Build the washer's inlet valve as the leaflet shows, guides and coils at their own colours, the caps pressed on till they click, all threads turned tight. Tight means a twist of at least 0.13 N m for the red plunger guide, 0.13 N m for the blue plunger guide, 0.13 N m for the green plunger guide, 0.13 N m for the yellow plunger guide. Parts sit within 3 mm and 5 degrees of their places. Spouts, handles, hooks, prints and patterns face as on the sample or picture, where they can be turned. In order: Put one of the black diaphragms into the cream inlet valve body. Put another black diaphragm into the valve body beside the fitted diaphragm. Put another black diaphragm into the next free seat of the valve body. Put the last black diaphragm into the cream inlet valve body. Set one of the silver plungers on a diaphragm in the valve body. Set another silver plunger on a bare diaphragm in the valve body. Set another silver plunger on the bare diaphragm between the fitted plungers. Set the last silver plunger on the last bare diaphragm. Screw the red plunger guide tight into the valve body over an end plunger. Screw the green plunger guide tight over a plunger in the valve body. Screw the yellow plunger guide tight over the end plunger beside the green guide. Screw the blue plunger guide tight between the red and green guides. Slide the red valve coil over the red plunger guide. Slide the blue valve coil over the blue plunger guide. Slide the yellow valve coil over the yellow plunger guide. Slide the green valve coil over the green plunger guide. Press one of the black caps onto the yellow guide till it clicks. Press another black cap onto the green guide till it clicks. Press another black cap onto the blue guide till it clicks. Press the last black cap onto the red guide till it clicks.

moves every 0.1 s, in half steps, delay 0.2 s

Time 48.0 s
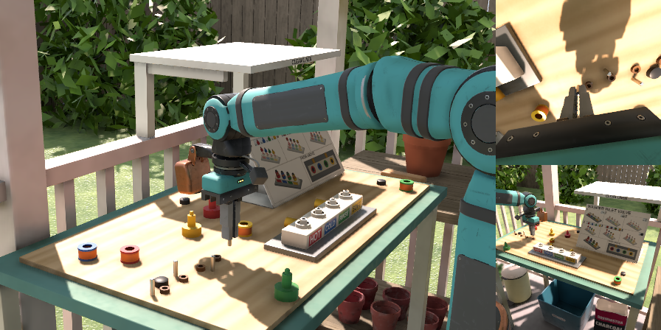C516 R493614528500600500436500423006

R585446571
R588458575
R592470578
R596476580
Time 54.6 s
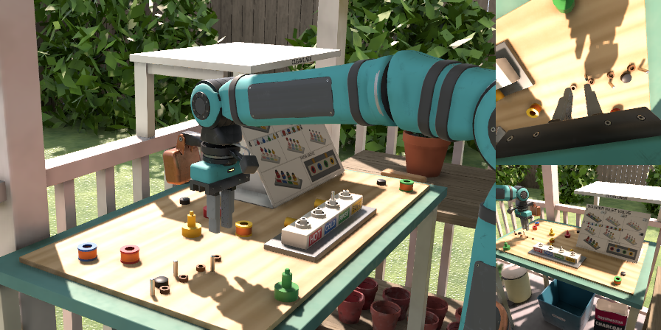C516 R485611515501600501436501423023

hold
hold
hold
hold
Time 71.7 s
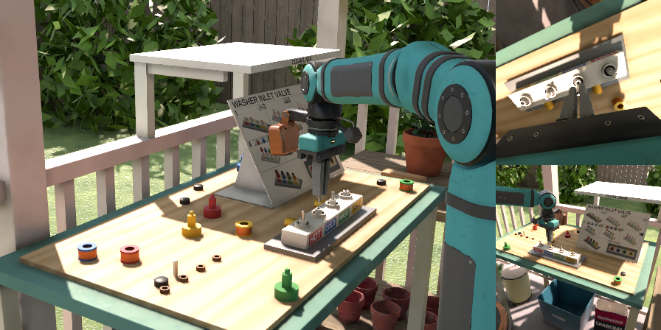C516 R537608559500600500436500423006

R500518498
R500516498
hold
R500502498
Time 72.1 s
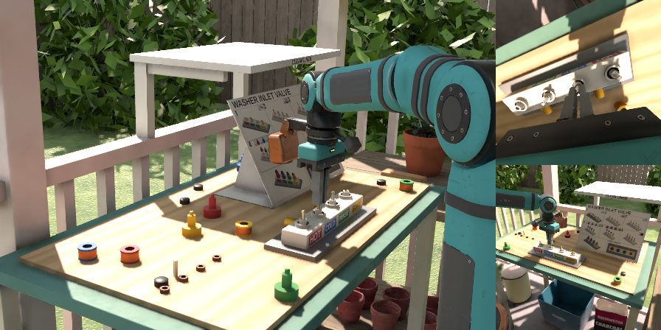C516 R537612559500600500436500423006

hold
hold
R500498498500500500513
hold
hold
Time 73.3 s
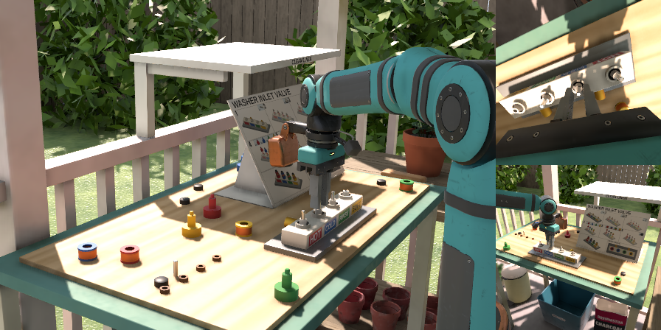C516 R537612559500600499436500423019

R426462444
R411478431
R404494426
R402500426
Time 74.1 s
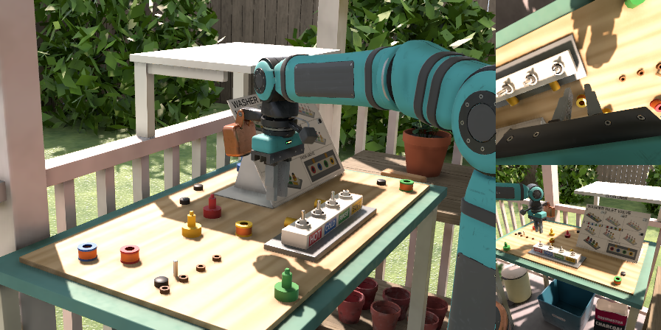C516 R509603538501600501436501423023

R402508426
R402510426
R404514426
R404518426
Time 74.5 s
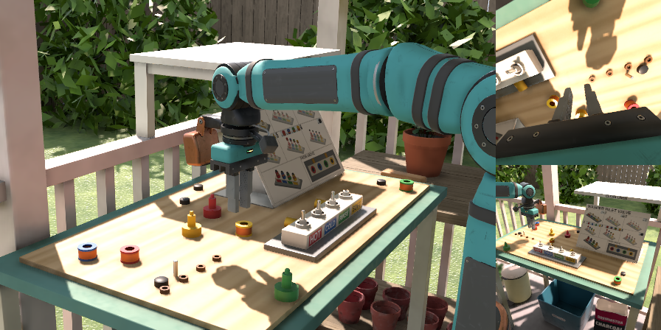C516 R492605526501600501436501423023

R409528430
R419538437
R445544457
R470542475
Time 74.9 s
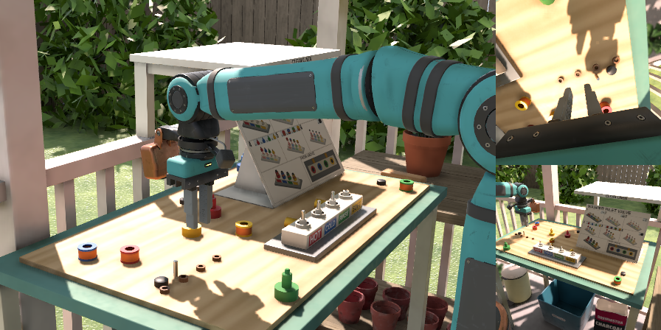C516 R472609511501600501436501423023

R491528491
hold
hold
hold
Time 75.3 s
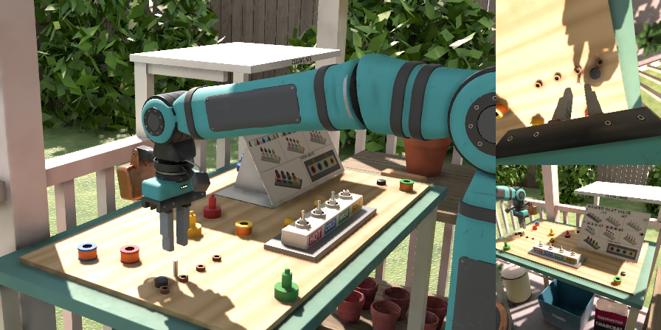C516 R466616507500600500436501423023

hold
hold
R502498500
hold
hold
R502498500
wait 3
R502516498
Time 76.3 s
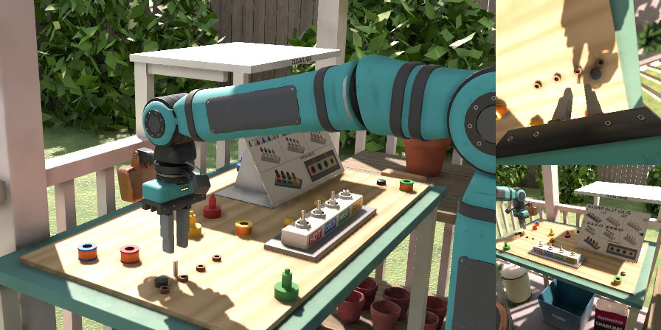C516 R467616507500600500436500423023

R502534498
R502542500
R502536500
R502524498
R502512498
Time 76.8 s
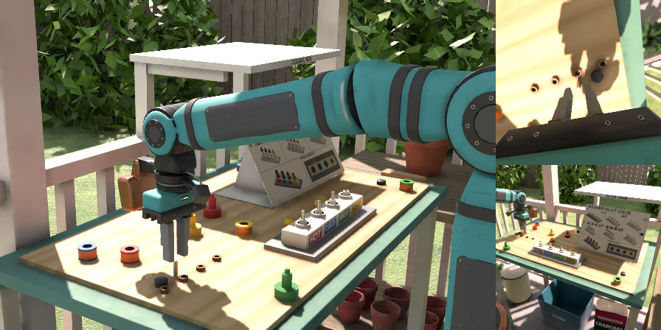C516 R467622507500600500436500423023

hold
hold
R502498500500500500483
hold
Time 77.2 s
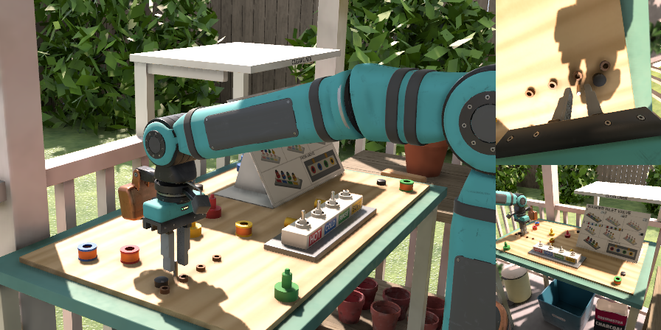C516 R467625507500600500436500423023

hold
hold
hold
R502496498500500500497
hold
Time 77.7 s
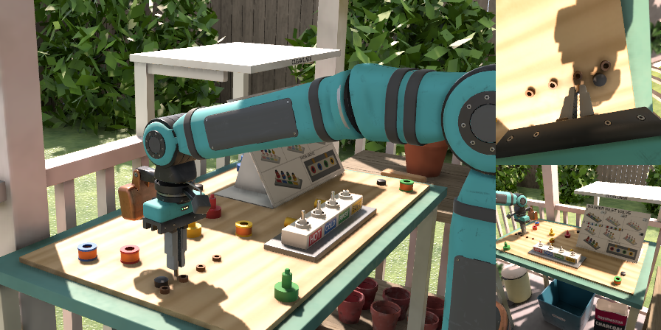C516 R467625507500600500436500423007

hold
hold
R502480500
R506458502
R523432518
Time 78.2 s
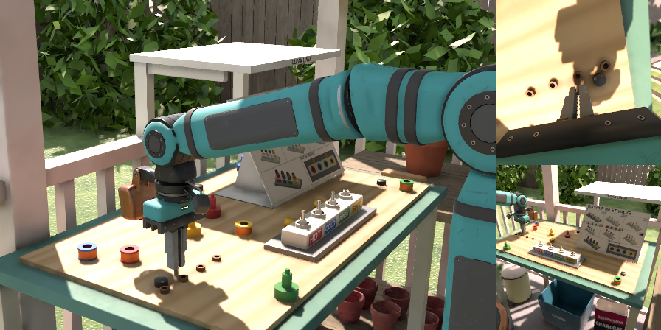C516 R467625507500600500436500423006

R541420535
R562424555
R577438568
R586452577
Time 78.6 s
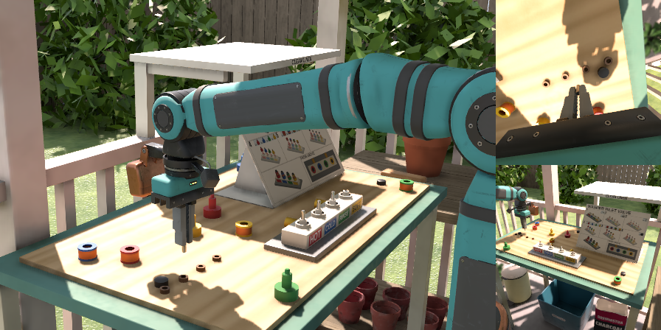C516 R471613512500600500436500423006

R590464580
R590472582
R592478582
R592482584
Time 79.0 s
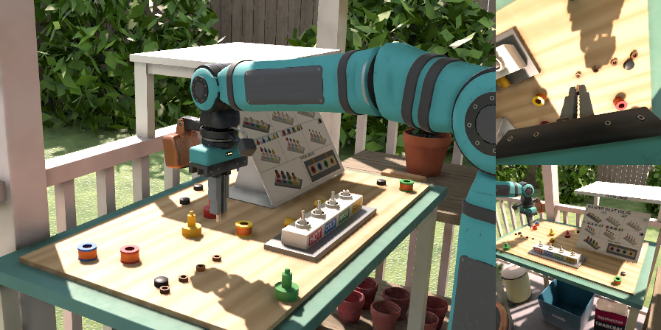C516 R487604526500600500436500423006

R592484582
R592486582
R592488584
R594490584
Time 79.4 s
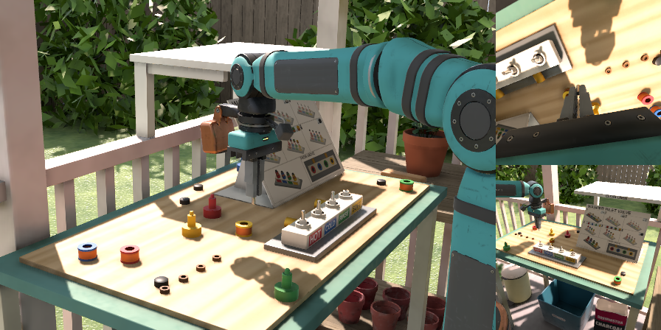C516 R504601541500600500436500423006

R594492584
R594492584
R592494584
R592494584
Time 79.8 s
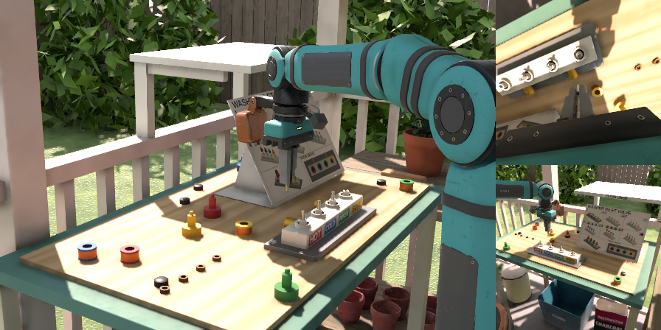C516 R521599557500600500436500423006

R592494584
R592494584
R590496582
R586502579
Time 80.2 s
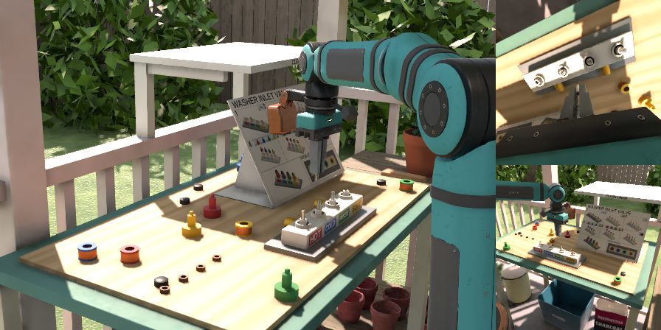C516 R539598573500600500436500423006

R579510571
R556524551
R530530527
R509522507
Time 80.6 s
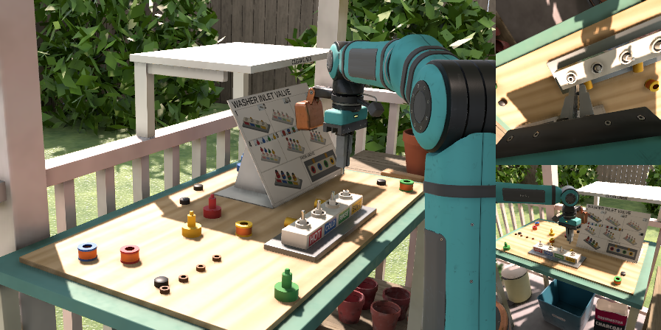C516 R554600588500600500436500423006

hold
R500500498500500500500
hold
hold
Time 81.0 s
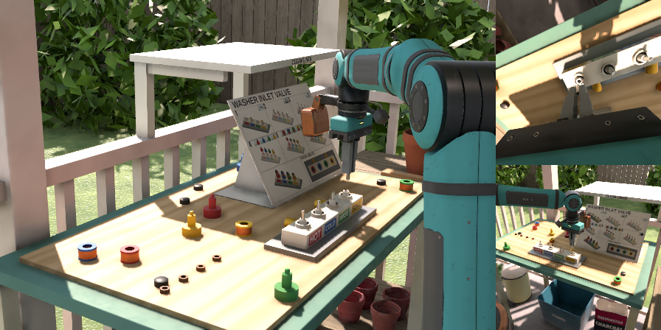C516 R557603590500600500436500423006

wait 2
R496496496
hold
R496496496
hold
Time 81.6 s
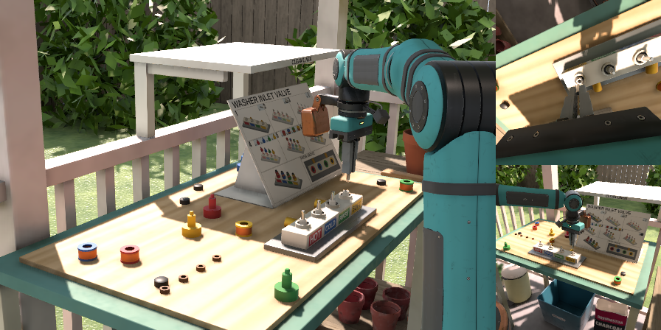C516 R557604590500600500436500423006

hold
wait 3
R498512496
R498526496
R498532496
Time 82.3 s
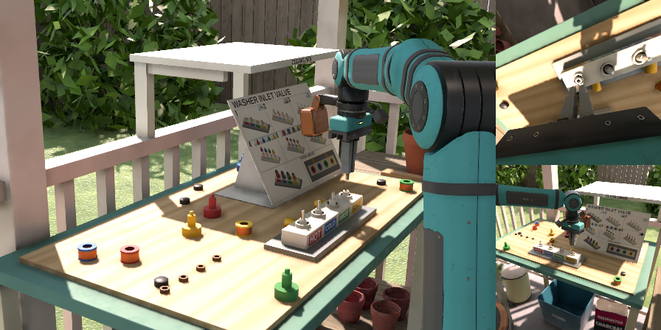C516 R556604590500600500436500423006

R500526496
R500522496
R500518498
R498518498
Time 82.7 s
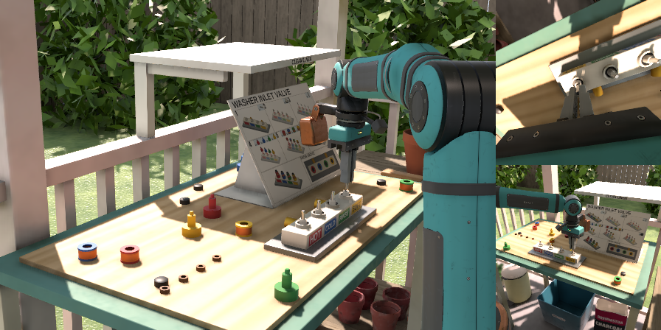C516 R556609589500600500436500423006

R498516498
R498510498
hold
hold
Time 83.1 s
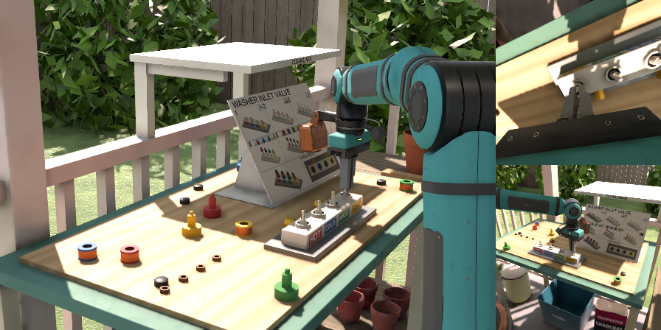C516 R556613589500600500436500423006

R500498498500500500513
hold
hold
hold
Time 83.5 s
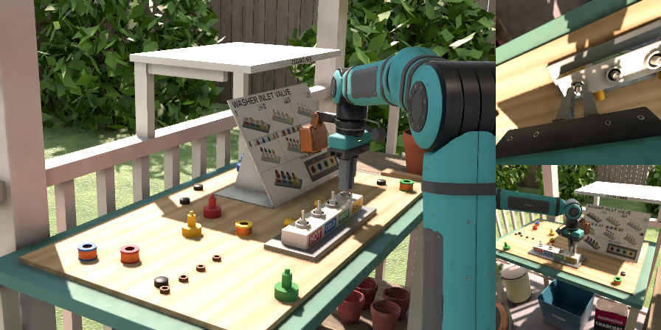C516 R556614590500600499436500423019

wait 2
R498480498
R494466496
R471462488502498500500
R445470480502496500540
R416480471500492500500
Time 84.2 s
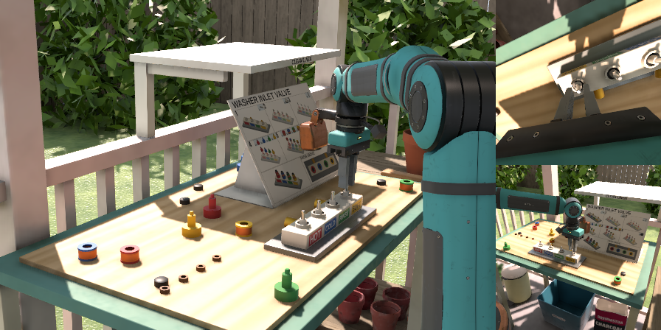C516 R556610589500600500436500423019

R398490466500490500500
R387498463500486500500
R385502463500484500500
R385506463500482500500
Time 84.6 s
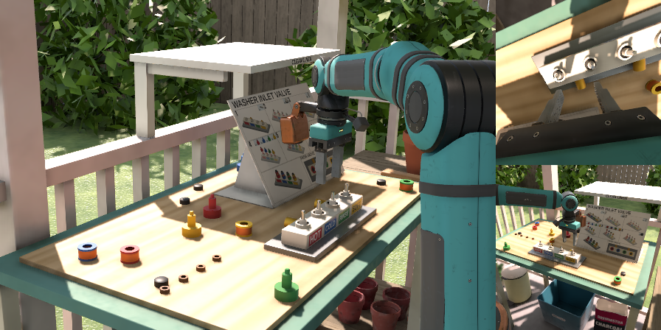C516 R543607585500600500439500421059

R386510465500480502500
R384510465500476502500
R384510467500474502500
R384508472500470500500
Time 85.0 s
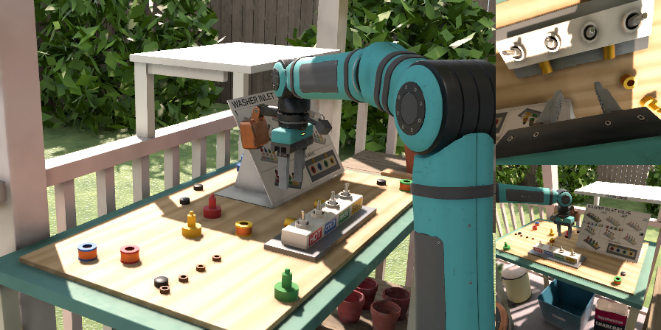C516 R518609578500600500450500413059

R383506480500468502500
R384504499500466502500
R390500517500468502500
R412496545500476500500
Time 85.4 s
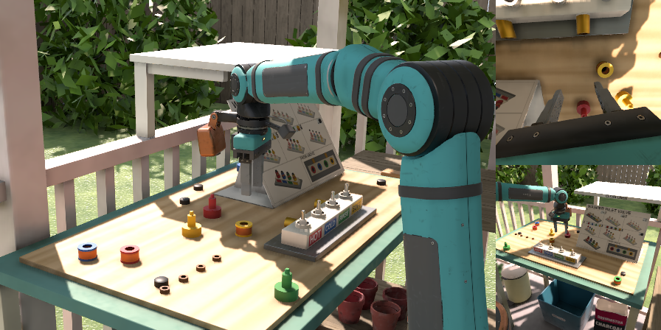C516 R499610574501600500466501406059

R437494559500484500500
R466504551
R485514531500498502500
hold
